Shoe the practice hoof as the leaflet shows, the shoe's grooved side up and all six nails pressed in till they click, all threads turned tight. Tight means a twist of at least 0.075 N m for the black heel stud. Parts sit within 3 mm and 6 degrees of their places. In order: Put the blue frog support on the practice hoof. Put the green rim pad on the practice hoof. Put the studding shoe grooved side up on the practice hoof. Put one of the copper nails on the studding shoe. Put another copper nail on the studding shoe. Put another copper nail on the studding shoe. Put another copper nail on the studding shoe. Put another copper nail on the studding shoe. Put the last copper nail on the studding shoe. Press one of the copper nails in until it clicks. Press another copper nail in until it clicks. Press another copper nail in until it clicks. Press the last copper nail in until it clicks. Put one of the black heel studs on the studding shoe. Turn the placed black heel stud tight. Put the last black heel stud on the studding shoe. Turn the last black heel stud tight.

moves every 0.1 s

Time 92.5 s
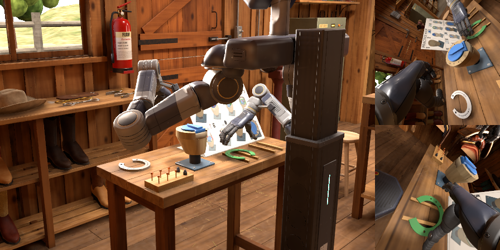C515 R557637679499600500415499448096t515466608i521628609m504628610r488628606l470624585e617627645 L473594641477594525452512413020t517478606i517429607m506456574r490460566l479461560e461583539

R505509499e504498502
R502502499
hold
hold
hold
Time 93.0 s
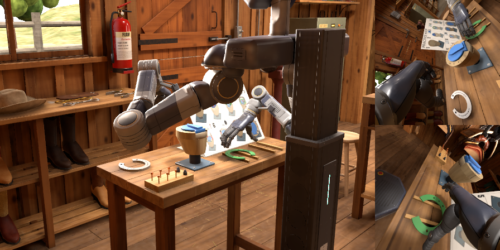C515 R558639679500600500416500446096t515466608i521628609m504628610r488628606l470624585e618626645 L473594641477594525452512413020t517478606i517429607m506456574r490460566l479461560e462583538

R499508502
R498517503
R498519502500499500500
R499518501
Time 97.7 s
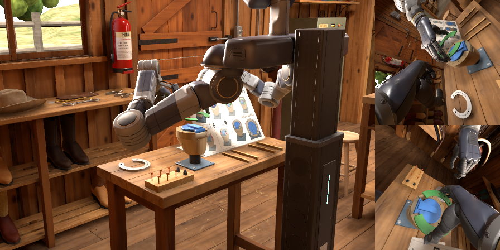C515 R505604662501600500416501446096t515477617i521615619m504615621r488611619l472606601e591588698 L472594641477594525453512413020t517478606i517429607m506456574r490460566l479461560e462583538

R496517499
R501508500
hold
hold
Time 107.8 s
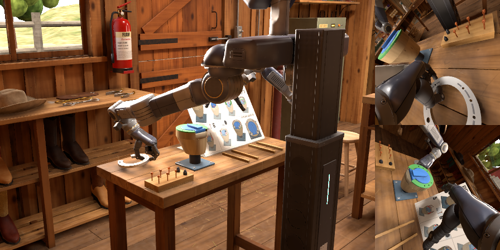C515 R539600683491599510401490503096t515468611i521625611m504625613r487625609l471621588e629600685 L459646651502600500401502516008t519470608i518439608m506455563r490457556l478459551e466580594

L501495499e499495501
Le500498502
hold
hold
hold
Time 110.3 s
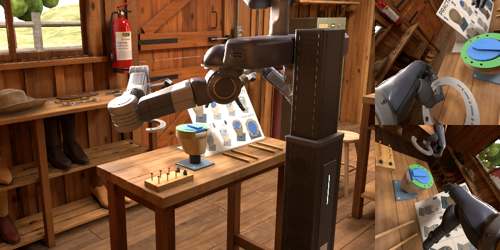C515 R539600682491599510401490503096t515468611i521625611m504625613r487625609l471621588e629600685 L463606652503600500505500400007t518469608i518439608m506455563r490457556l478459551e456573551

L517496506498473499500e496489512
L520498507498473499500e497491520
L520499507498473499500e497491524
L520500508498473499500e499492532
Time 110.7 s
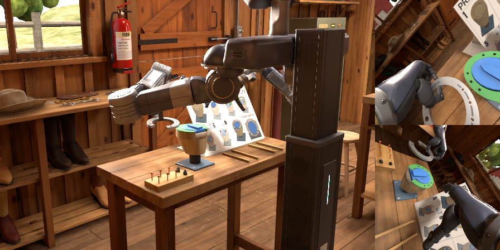C515 R539600683491599510401490503096t515468611i521625611m504625613r487625609l471621588e629600685 L471606656504600499544498410007t518469608i518439608m506455563r490457556l478459551e454569558

L520500508498473500500e501494537
L521499507498473500500e503493540
L521499507499473500500e506493542
L520500508499473499500e511496545
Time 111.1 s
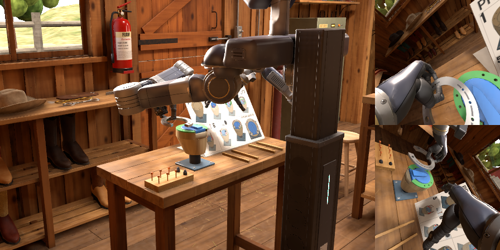C515 R539600683491599510401490503096t515468611i521625611m504625613r487625609l471621588e629600685 L480606660504600500576497436007t518469608i518439608m506455563r490457556l478459551e455567575

L520500507498473499500e513498543
L519500506498475499500e516498541
L517500506499478499500e515492535
L514499504499482499500e512487527
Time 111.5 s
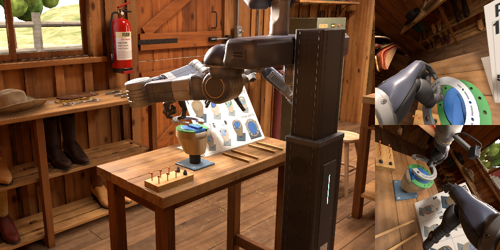C515 R539600683491599510401490503096t515468611i521625611m504625613r487625609l471621588e629600685 L488607663505600499594496467007t518469608i518439608m506455563r490457556l478459551e461565593

L510498503499487500500e509488519
L507499501499491499500e507492513
L503499500499495498500e503495506
L501498499500498499500
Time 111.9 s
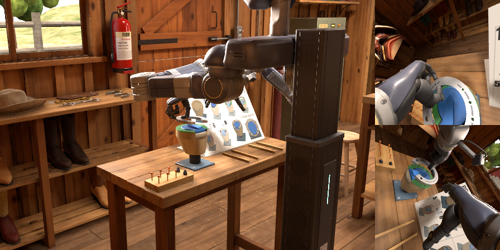C515 R539600683491599510401490503096t515468611i521625611m504625613r487625609l471621588e629600685 L490607665505600499598495479007t518469608i518439608m506455563r490457556l478459551e464561599

hold
hold
hold
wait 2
L500503499e500501499
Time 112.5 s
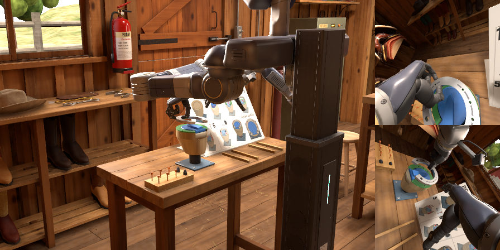C515 R539600683491599510401490503096t515468611i521625611m504625613r487625609l471621588e629600686 L490607664505600499598495479007t518469608i518439608m506455563r490457556l478459551e465561599

L499508499500499499500e499497499
L499509499e499496499
L500506499e499497499
L501505499e500499500
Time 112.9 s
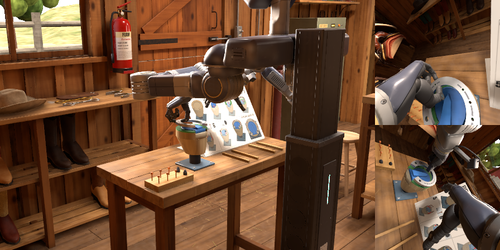C515 R539600683491599510401490503096t515468611i521625611m504625613r487625609l471621588e629600685 L490611665505600499598495480007t518469608i518439608m506455563r490457556l478459551e464560599

L500505498e499503498
L500502499e499503498
Le499499499
hold
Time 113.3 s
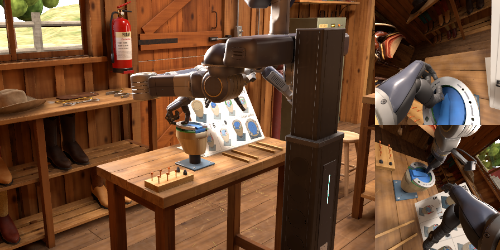C515 R539600683491599510401490503096t515468611i521625611m504625613r487625609l471621588e630600685 L490613665505600499598495480007t518469608i518439608m506455563r490457556l478459551e464560599

hold
hold
L500500498t500484489i503515492
Lt500494497i501506498
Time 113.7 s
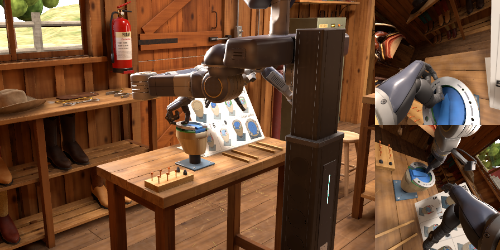C515 R539600683491599510401490503096t515468611i521625611m504625613r487625609l471621588e629600685 L490613665505600499598495480007t518469608i520439608m506455563r490457556l478459551e464560599

Lt500501500i498499500
Lt500503501i494498500
Lt501505501i498497499
Lt500505500i499495499
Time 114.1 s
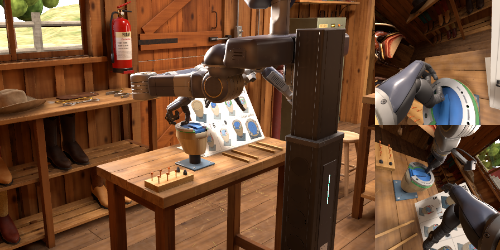C515 R539600683491599510401490503096t515468611i521625611m504625613r487625609l471621588e629600685 L490613665506600499598494480010t518472608i518437608m506455563r490457556l478459551e464560599

Lt499504499i499494499m500501505r500502504l500500503
Lm500502507r500501503l500501503
L501499499t499501499m500502508r500502507l501502506
Lm500500506r500500504l500501504
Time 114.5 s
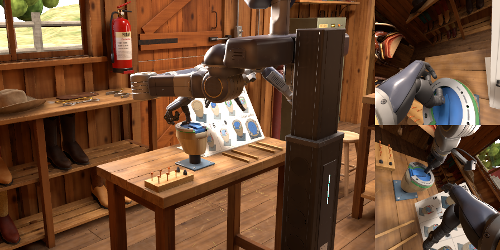C515 R539600683491599510401490503096t515468611i521625611m504625613r487625609l471621588e629600685 L490613665506600499598494480016t517476607i517431608m506457570r490458560l478460554e464560599

Lm500499504r500500504l500500503
Lr500500502l500500502
Lr500500502
Lm500500501
L500498498r500500501l501500501
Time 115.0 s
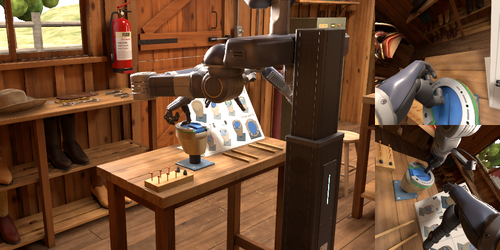C515 R539600683491599510401490503096t515468611i521625611m504625613r487625609l471621588e629600685 L490613665506600499598494480017t517476607i517431608m506456574r490459564l478460558e464560599

L500491498r500501501e498488499
L499484498501503501500e497477498
L496481493502512503500r500501501e491479487
L493481488503522504500e485483473
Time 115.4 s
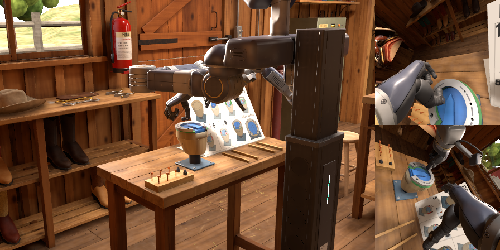C515 R539600683491599510401490503096t515468611i521625611m504625613r487625609l471621588e629600685 L489608664503600500596497472017t517476607i517431608m506456574r490460565l479460559e462553596

L491485485504528506500e480487461
L490490483504531507500e481498455
L490492484503532507500
L490492484503533507500
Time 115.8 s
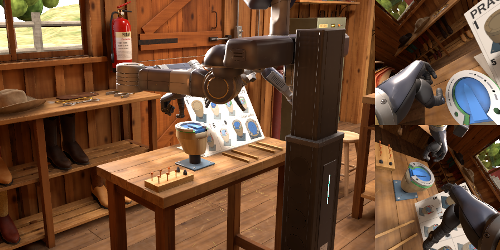C515 R539600683491599510401490503096t515468611i521625611m504625613r487625609l471621588e629600685 L485602657495600505573507432017t517476607i517431608m506456574r490460566l479460559e455550577

L490491484502533507500
L490491483501532508500e496494444
L490492484501532509500e501491447
L491493484501532509500e505490449
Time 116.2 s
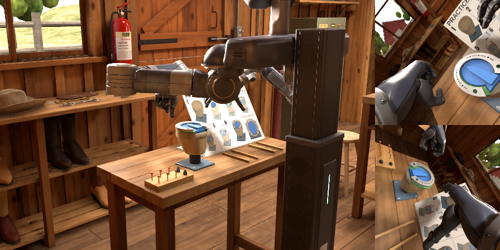C515 R539600682491599510401490503096t515468611i521625611m504625613r487625609l471621588e629600685 L480599651486598512529515406017t517476607i517431608m506456574r490460566l479460559e453548552

L491493484500532509500
L491492485500531510500
L490492486500529510500
L490493486500528509500
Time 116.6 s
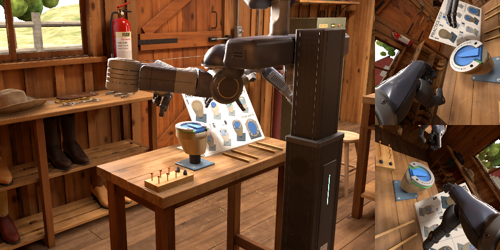C515 R539600682491599510401490503096t515468611i521625611m504625613r487625609l471621588e629600685 L475596644479596519481515403017t517476607i517431608m506456574r490460566l479460559e458542535

L492494489500524508500
L495495491500518506500
L498497494500511504500
L500499497500505502500
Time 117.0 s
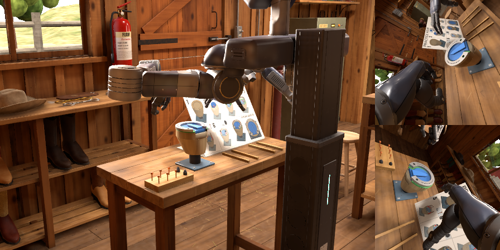C515 R539600682491599510401490503096t515468611i521625611m504625613r487625609l471621588e629600685 L472593640477594526454513412017t517476607i517431608m506456574r490460566l479460559e459547529

hold
hold
hold
Rt502501501
Rt523516508i501504498m500503500r500501500
